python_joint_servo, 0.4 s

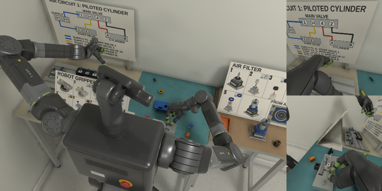R joints 33 36 -39 90 95 -84 -44, 363 -123 84, -39 17 -91, 13 98 13, 1, tips 16 35 124, 16 57 126, 7 45 63, -11 43 56, -22 42 51. L joints -41 124 21 111 49 -24 125, 532 302 270, 29 -51 -81, -86 -50 0, 96, tips 15 12 123, 21 -106 124, 4 -106 125, -13 -107 122, -28 -104 102. Torso joints 379. Base. Camera -355 -198 1159, 61 19 -77, 30 -95 0
right.servo_j([0.580, 0.627, -0.688, 1.578, 1.661, -1.464, -0.768])
right.gripper.move(0.001)
right.move_thumb(0.016, 0.035, 0.124)
right.move_index(0.016, 0.057, 0.126)
right.move_middle(0.007, 0.045, 0.063)
right.move_ring(-0.011, 0.043, 0.056)
right.move_little(-0.022, 0.042, 0.051)
left.servo_j([-0.718, 2.163, 0.372, 1.934, 0.847, -0.410, 2.175])
left.gripper.move(0.096)
left.move_thumb(0.015, 0.012, 0.123)
left.move_index(0.021, -0.106, 0.124)
left.move_middle(0.004, -0.106, 0.125)
left.move_ring(-0.013, -0.107, 0.122)
left.move_little(-0.028, -0.104, 0.102)
torso.move(0.379)
base.move(0.000, 0.000, 0.000)

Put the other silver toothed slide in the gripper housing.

right.servo_j([0.568, 0.629, -0.685, 1.582, 1.655, -1.447, -0.775])
right.gripper.move(0.000)
right.move_thumb(0.018, 0.046, 0.120)
right.move_index(0.018, 0.044, 0.122)
right.move_ring(-0.011, 0.043, 0.055)
